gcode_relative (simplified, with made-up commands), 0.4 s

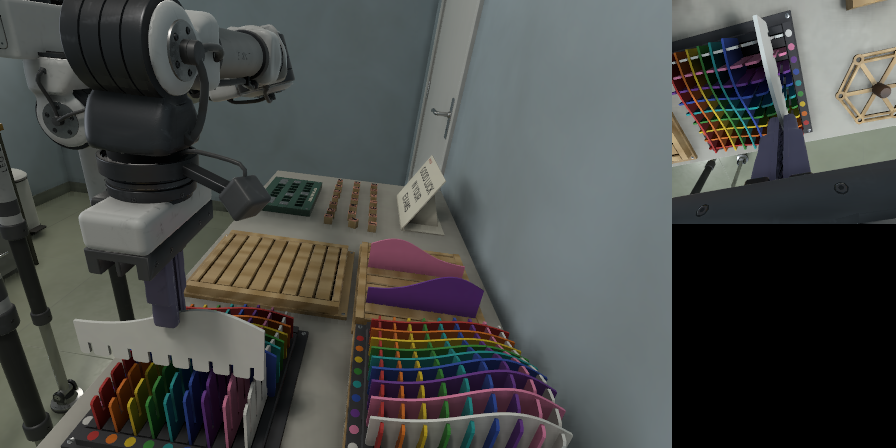R 603 -378 163, 0 1 -100, 1 -100 -1, 2. Base. Camera 768 -636 397, -6 90 -43, 99 11 10

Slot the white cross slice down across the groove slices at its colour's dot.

G91 G1 X-1.3 Y-2.2 Z-6.3 A0.0 B0.0 C0.0 S0.0
